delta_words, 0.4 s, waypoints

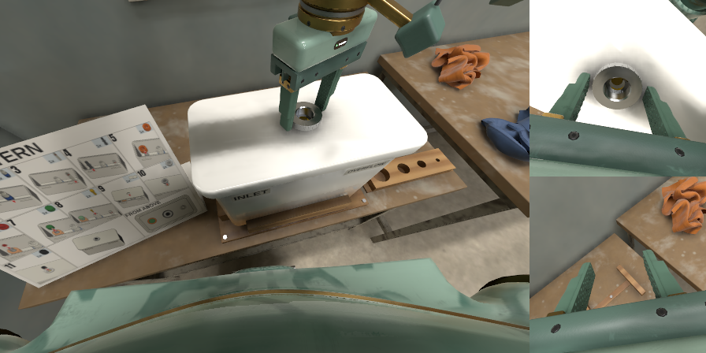R 410 132 469, 25 57 79, 96 -1 -29, 60. L 65 204 228, 0 100 0, -81 0 -58, 65. Base. Camera 504, 0 88 47, 100 0 0

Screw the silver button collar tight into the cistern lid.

R up 1 L right 1 down 1 ccw 28 close 40
